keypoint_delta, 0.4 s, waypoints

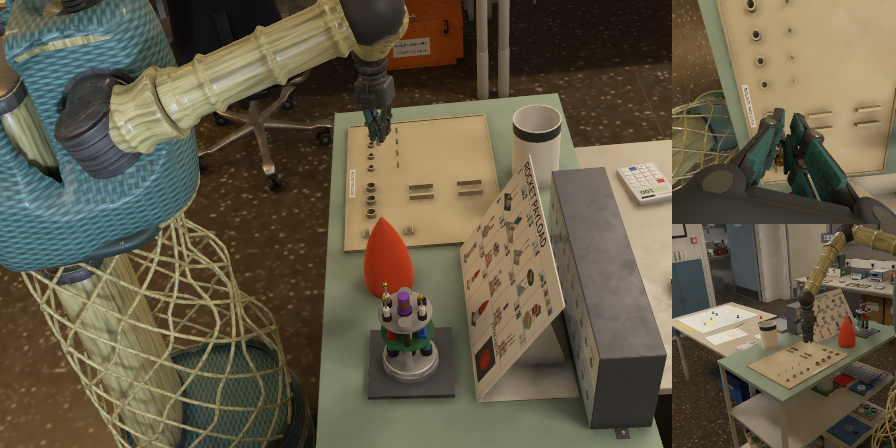R -49 1183 1633, 1 100 0, 90 -1 -43, 10. Base. Camera 1349, -9 67 74, 99 13 0

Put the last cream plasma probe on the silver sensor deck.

R519456356507500495487500502 B500500500
